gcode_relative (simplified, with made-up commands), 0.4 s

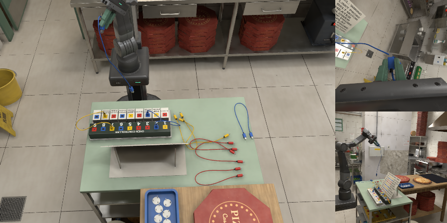R 452 -13 723, 54 -55 -63, 41 -48 78, 14. Base. Camera 1491 225 1536, -58 1 -81, 3 100 -1

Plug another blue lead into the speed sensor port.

G91 G1 X7.5 Y-43.0 Z0.3 A2.9 B-0.8 C-8.1 S0.0
